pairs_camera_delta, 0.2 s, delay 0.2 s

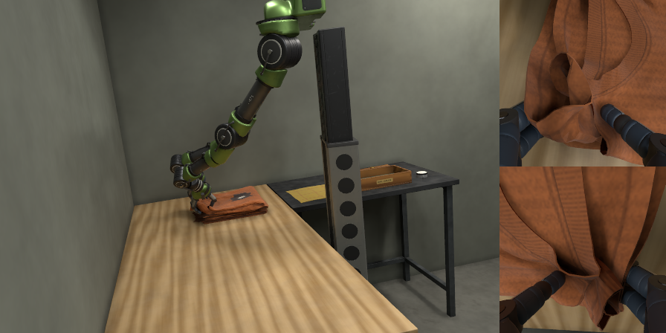R -250 161 2238, 13 85 51, -95 25 -17, 36, tips 0 -27 145, 12 26 146, -12 26 146. L -212 197 2053, 5 74 67, 95 -23 19, 36, tips 0 27 145, 12 -26 147, -12 -26 146. Base. Camera 646, -12 -97 -20

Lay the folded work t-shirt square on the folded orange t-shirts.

R: position x=-17 y=+3 z=-2 rotation rx=-0.6 ry=-0.7 rz=+3.6 grip=+1 thumb thumb_x=+0 thumb_y=+0 thumb_z=+0 index index_x=+0 index_y=+0 index_z=+0 middle middle_x=+0 middle_y=+1 middle_z=+0 | L: position x=-16 y=+3 z=-3 rotation rx=-0.8 ry=-0.7 rz=+4.0 grip=-1 thumb thumb_x=+0 thumb_y=+0 thumb_z=+0 index index_x=+0 index_y=+0 index_z=+0 middle middle_x=+0 middle_y=+0 middle_z=+0 | base forward=+0 left=+0 turn_left=+0.0
